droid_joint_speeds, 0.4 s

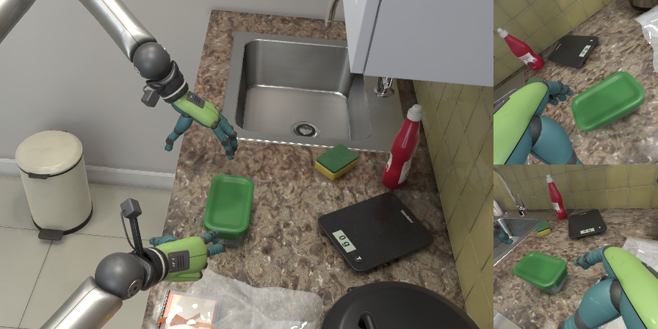R joints 65 26 -67 96 67 -44 64, 565 96 151, -21 74 -64, 96 28 1, 96, tips 15 -12 123, 24 102 126, 6 106 125, -10 40 66, -22 39 59. L joints -33 119 24 114 -101 39 -120, 535 333 160, 1 -12 -99, -100 -8 0, 96, tips 15 20 119, 21 -114 120, 4 -114 121, -13 -114 117, -28 -112 97. Camera 754 -594 1024, -9 72 -69, 98 18 6

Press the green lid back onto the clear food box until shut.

[0.00, 0.00, 0.00, 0.01, -0.01, 0.00, 0.01, 0.00, 0.000, 0.000, 0.000, 0.000, 0.000, 0.000, 0.000, 0.000, 0.000, 0.000, 0.000, 0.000, 0.000, 0.000, 0.000, 0.10, -0.08, -0.04, 0.03, 0.03, 0.05, -0.07, 0.00, 0.000, 0.000, 0.000, 0.000, 0.000, 0.000, 0.000, 0.000, 0.000, 0.000, 0.000, 0.000, 0.000, 0.000, 0.000]
